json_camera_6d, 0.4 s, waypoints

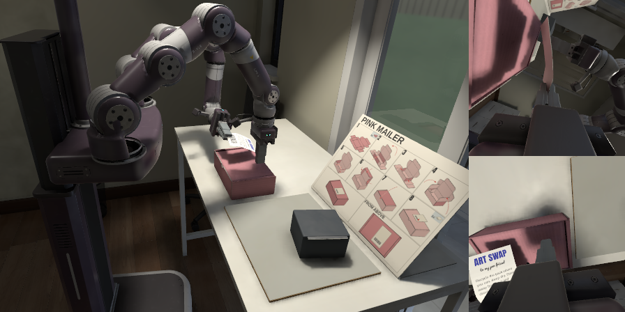R 86 11 1079, -4 89 45, 29 44 -85, 0. L -26 -71 1129, 30 54 -79, 27 -84 -47, 4. Base. Camera 1433, 4 -89 -46
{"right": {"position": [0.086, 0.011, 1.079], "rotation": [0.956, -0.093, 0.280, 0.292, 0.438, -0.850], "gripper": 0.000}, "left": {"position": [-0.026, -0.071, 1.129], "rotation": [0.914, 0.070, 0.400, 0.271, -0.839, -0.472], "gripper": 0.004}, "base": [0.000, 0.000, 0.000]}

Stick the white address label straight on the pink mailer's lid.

{"right": {"position": [0.085, 0.032, 1.090], "rotation": [0.953, -0.102, 0.285, 0.300, 0.439, -0.847], "gripper": 0.000}, "left": {"position": [-0.026, -0.065, 1.134], "rotation": [0.914, 0.059, 0.402, 0.264, -0.839, -0.476], "gripper": 0.000}, "base": [0.000, 0.000, 0.001]}
